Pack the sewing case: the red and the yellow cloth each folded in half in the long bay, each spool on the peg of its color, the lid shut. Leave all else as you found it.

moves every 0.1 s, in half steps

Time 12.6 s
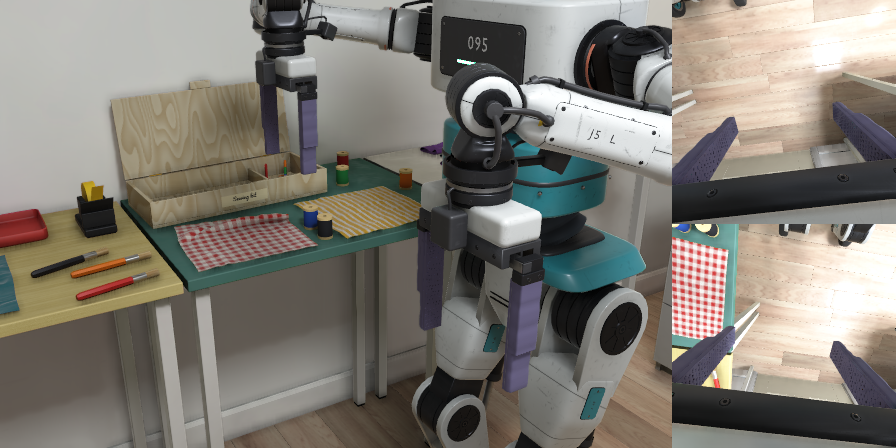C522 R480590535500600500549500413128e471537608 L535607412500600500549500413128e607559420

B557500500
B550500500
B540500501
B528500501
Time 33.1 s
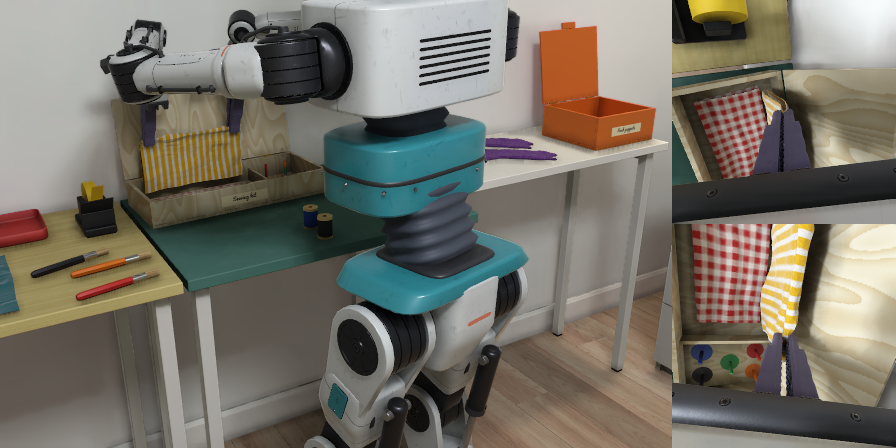C522 R437610680481593532452463579006e525546655 L392611652481593532452462579002e420556558

R503544506500500500500 L503542504500498500500
R519552479491500495500 L521550475491498495500
R529560461487500490500 L530558455484500491500
R534562452484500488500 L536560449481500489500
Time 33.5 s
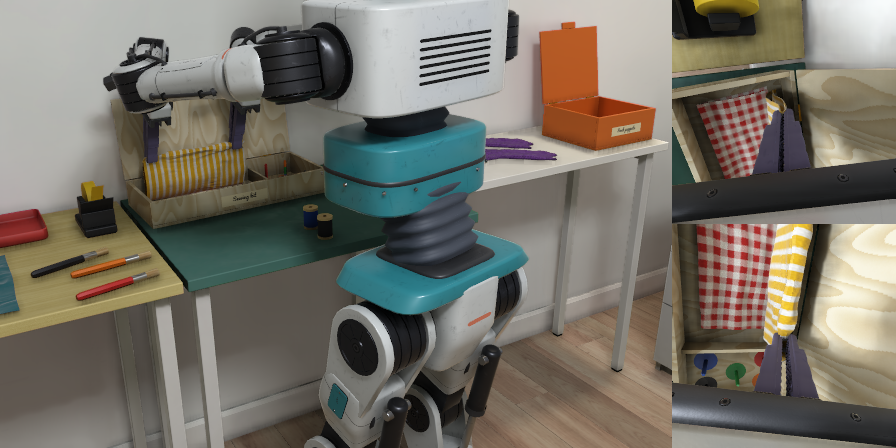C522 R439622677483594528451467580006e526551655 L394622650483594528451467580002e420560557

R537562447480500486500 L538564445479500488500
R538560445478500485500 L539562444478500485500
R538560445478500485500 L537560443478500485500e500516491
R537558447480500486500 L536558444479500488500
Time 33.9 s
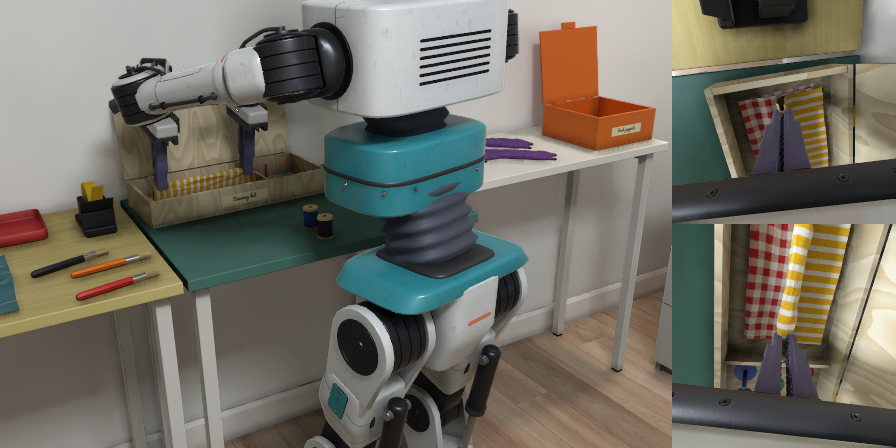C522 R447635665492599513448485584007e526557655 L401635638492599514448484584002e420565554

R527544460484500491500 L529546457483500490500
R519528474490500494500 L521530471488500493500
R511514488 L513514485493500496500
R504506497499500497500
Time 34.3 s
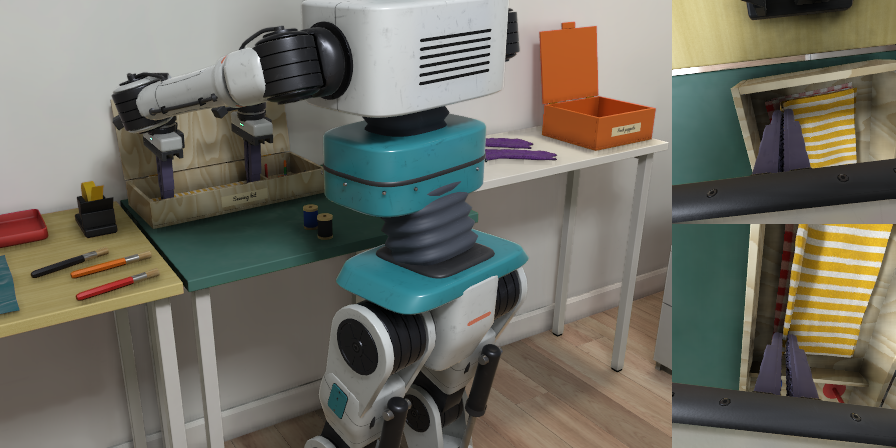C522 R451642659496600505448494585007e527561655 L406642631497600505448494585002e420567554

L503502499
R501500503
R503500504500502500510 L502500501500500500514
hold
